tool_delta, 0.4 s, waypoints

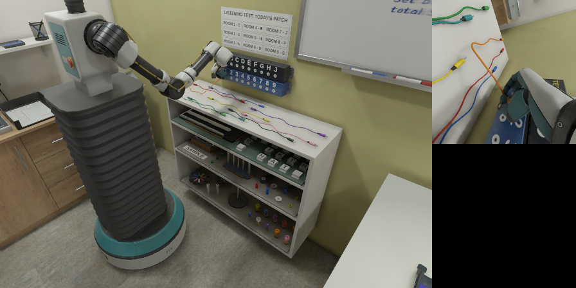R 24 593 1467, 42 81 41, -75 5 66, 0, tips 19 37 104, 19 53 107, 7 44 64, -10 41 57, -21 41 52. Base. Camera 1549, -2 58 81, 100 3 0

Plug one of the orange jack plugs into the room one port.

R500499498500499500500t500506499i501495498m500500500r499501499l500501499 B500500500
